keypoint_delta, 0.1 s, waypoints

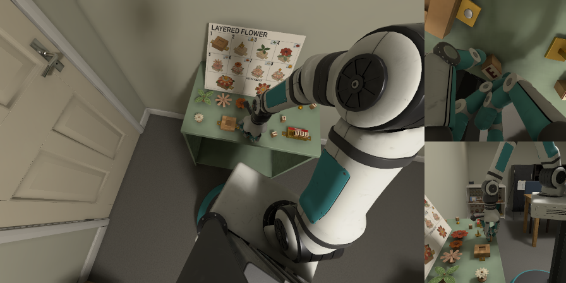R 181 749 327, 0 100 0, 84 0 -55, 30, tips 0 -33 147, -20 7 93, 11 15 147, -11 15 147, 13 4 122. Base. Camera 781, 0 93 36, 100 0 0

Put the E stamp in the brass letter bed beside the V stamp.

R500502501498500501505499496t500500500i500500501m500500500r500500500l502500498 B500500500
